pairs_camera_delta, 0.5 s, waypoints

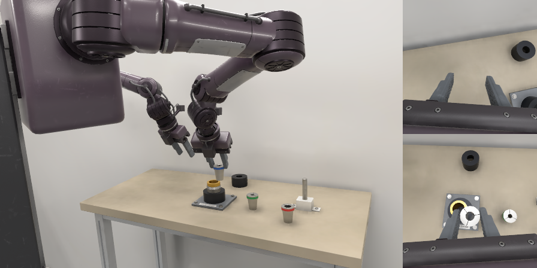R 54 93 1041, 25 71 65, 93 0 -36, 34. L -60 69 1256, 42 75 51, 71 9 -70, 56. Base. Camera 434, -7 -98 -19

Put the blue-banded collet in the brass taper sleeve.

R: position x=-19 y=-3 z=+35 rotation rx=+0.1 ry=-2.8 rz=-0.2 grip=-11 | L: position x=+0 y=+0 z=-1 rotation rx=+0.1 ry=+0.0 rz=+0.0 | base forward=+0 left=+0 turn_left=+0.0
